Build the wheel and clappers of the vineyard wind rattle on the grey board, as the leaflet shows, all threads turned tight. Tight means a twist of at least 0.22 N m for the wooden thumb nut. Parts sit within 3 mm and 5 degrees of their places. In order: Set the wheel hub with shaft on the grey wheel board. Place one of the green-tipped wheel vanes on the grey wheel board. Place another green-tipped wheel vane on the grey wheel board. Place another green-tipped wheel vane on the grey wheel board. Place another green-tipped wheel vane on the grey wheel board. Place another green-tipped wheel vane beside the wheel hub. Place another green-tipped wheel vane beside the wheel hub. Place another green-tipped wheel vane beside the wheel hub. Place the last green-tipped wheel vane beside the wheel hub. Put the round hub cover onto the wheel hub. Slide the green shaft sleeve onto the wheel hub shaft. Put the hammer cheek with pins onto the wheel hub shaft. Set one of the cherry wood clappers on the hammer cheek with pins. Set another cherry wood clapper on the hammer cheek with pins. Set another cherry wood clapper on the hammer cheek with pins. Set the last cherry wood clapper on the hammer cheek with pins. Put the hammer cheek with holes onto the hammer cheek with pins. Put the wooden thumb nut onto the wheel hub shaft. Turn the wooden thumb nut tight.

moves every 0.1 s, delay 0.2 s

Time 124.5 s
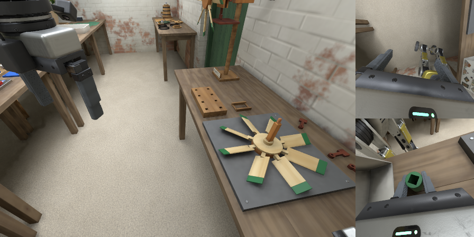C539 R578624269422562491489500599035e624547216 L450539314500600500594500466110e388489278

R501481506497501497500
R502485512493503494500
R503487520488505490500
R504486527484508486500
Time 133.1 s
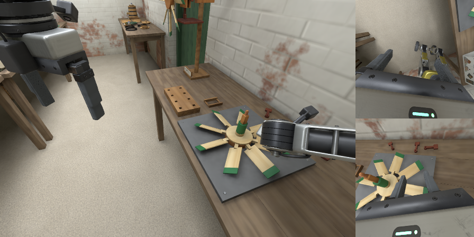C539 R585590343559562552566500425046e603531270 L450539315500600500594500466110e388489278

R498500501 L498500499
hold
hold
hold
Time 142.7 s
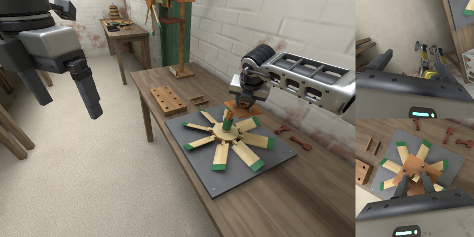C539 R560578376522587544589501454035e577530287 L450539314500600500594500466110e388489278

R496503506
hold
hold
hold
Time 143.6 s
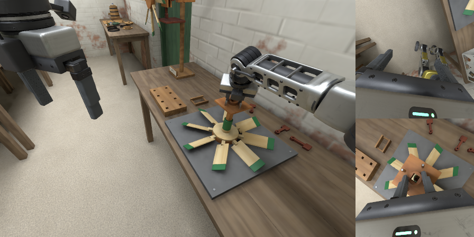C539 R553580384518585550594500466035e569531289 L450539314500600500594500466110e388489278

R499512500
R500509500
R500507499
R500508500
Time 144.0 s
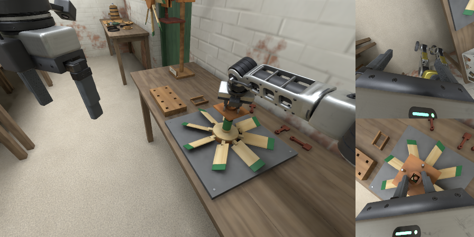C539 R552585384518585550594499467035e569534289 L450539314500600500594500466110e388489278

R500511500
R499512500
R500513500
R500514500
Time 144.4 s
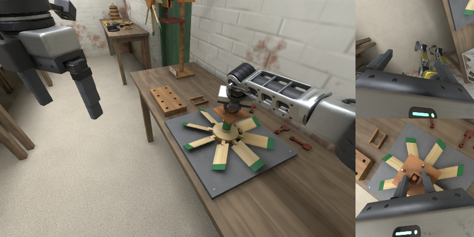C539 R553590384518585550594499467035e568536289 L450539314500600500594500466110e388489278

R500513500
R500508500
R500504500
hold
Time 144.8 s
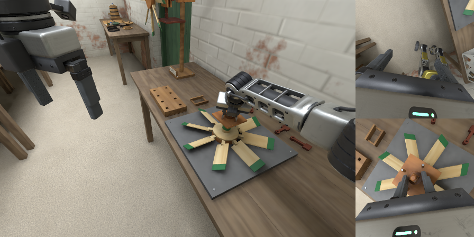C539 R553596384518585550594499467035e567539289 L450539314500600500594500466110e388489278

hold
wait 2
R500501500500500500511
hold
hold
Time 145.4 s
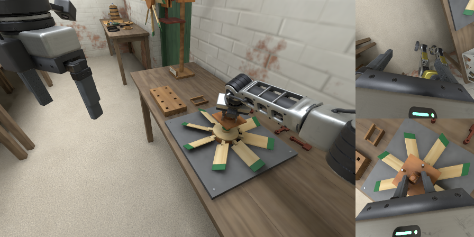C539 R553597384518585550594499467035e567540289 L450539314500600500594500466110e388489278

hold
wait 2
R499496498
R497489494
R497484491
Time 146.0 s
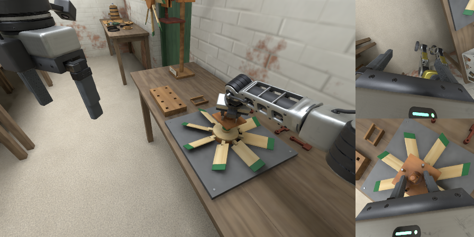C539 R553597384518585550594499467046e567540289 L450539314500600500594500466110e388489278

R497482490
R497482491
R498483494
R499481497
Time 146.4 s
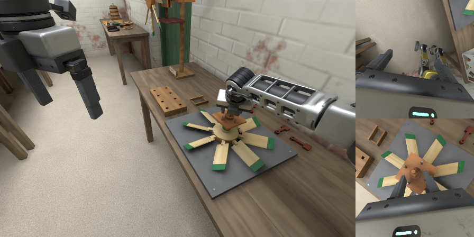C539 R551590380518584550594499467046e573536288 L450539314500600500594500466110e388489278

R499478499
R500478500
R501483501
R501489501
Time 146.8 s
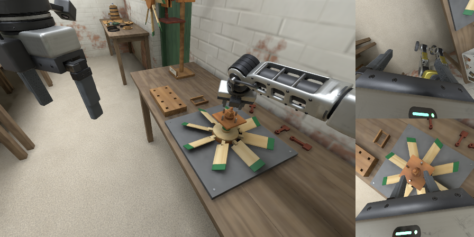C539 R551581378518585550594499467046e575532287 L450539314500600500594500466110e388489278

R500496500
R500499500
hold
hold
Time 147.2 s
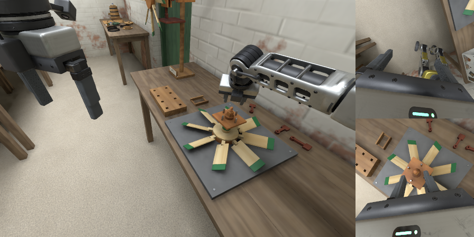C539 R551577379518585550594499467046e575529287 L450539314500600500594500466110e388489278

B497500505
B489500519
R498499500 B478499536
B469499550
R497498498 L498499497 B465499555
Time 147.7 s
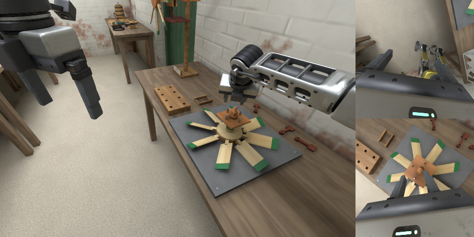C539 R551577378518585550594500467046e576529287 L450539314500600500594500466110e388489280

B467498552
B474498542
R502501501 B485499525
B499500510
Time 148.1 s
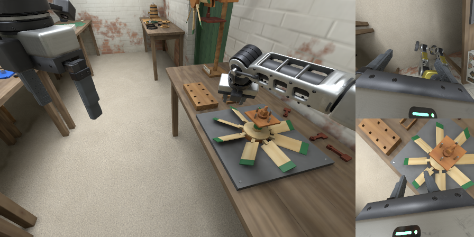C539 R550576379518585550594499467046e577529288 L450538314500600500594500466110e389490281

R503502502 L502501503 B512500511
B525501525
R499501501 B536502541
L498501501 B546502553
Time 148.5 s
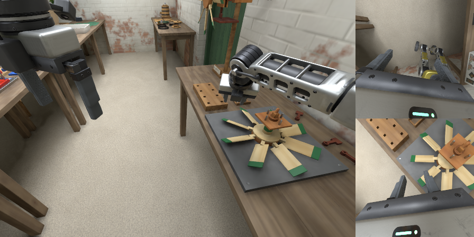C539 R551577379518584550594499467046e575529286 L450538314500600500594500466110e387490278

B554503562
R500501501 B559504568
B561504570
B560504570
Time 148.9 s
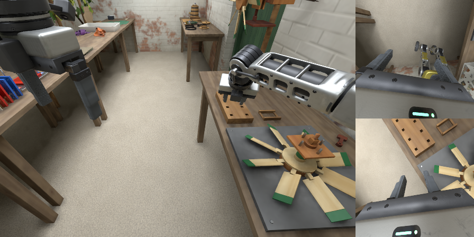C539 R551577379518585550594500467046e575529282 L449539314500600500594500466110e387490278

B557504566
B551503559
B542502550
B532501538
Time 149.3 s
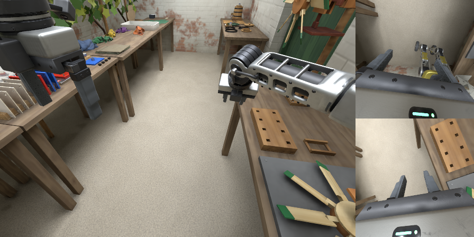C539 R550577379518585550594499467046e574529288 L450539314500600500594500466110e387490278

B520501524
R501499499 L500499499
R501499498 L501499499
hold
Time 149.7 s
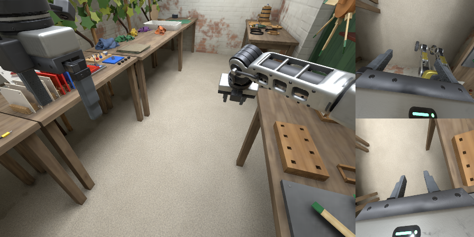C539 R550577379518585550594499467046e575529287 L450539314500600500594500466110e387490277

L500500500
hold
hold
hold
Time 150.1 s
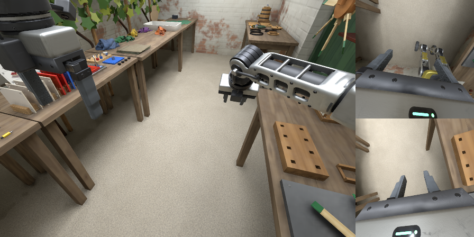C539 R551577379518585550594499467046e575529288 L450538314500600500594500466110e388490278

R508499494499499499500
R516499488498498498500
R526501482497497498500
R534504477496496497484
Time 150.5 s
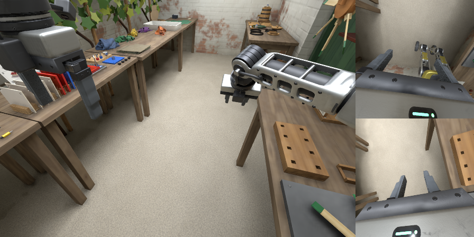C539 R553577377519585549595498468046e577529287 L450539314500600500594500466110e388490278

R542508472495495496500
R546510468494494495500
R548511466493493495500
R548512464492492495500
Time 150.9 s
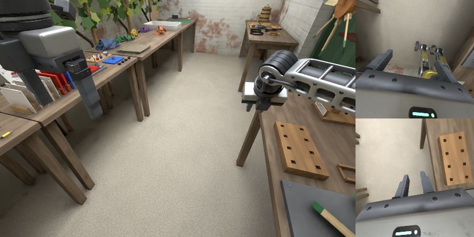C539 R569579366520587545596491475030e592529280 L450539314500600500594500466110e388490278

R547512463492492495500
R546512462492492495500
R546512461491491496500
R545513460491490496500
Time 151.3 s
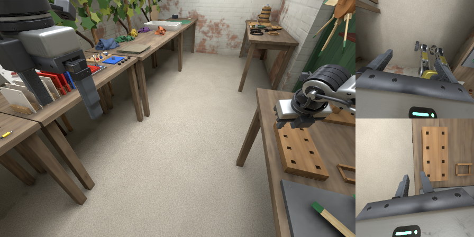C539 R590584349522590538598481488030e608530266 L450539314500600500594500466110e388490278

R544513460491490496500
R543512459491490497500e518497464
R542512458491489497500
R541511457490489498500
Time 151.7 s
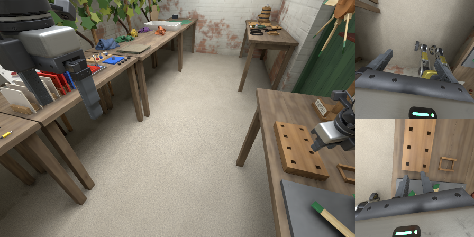C539 R610590331522593529597475506030e619530249 L450538314500600500594500466110e388490278

R541512456490489498500
R540512456491488499500
R539511455491487500500
R538511454491486500500
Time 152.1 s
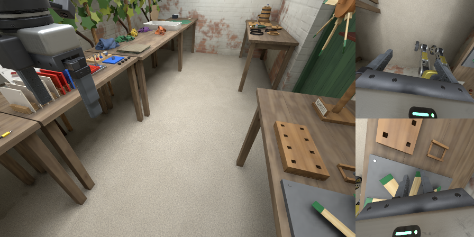C539 R626594314521596520594474524030e624530233 L450538314500600500594500466110e388489278

R537511453491486500500
R536511453492486501500
R536511452492485502500
R535511452493484502500
